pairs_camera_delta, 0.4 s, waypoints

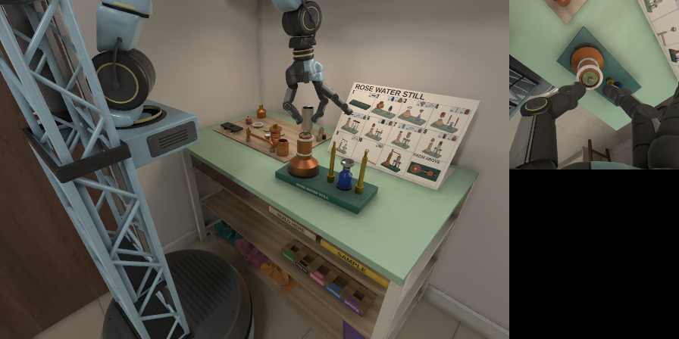R 170 -172 852, 15 86 49, 99 -10 -13, 26, tips 0 -25 176, 30 125 157, 0 24 178, -30 125 157. Base. Camera 1285, -5 -85 -52

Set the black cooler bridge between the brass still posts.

position x=+0 y=+0 z=-1 grip=+13 thumb thumb_x=+0 thumb_y=-14 thumb_z=+4 index index_x=+0 index_y=-6 index_z=+5 middle middle_x=+0 middle_y=+12 middle_z=+4 ring ring_x=+0 ring_y=-6 ring_z=+5 | base forward=+0 left=+0 turn_left=+0.0
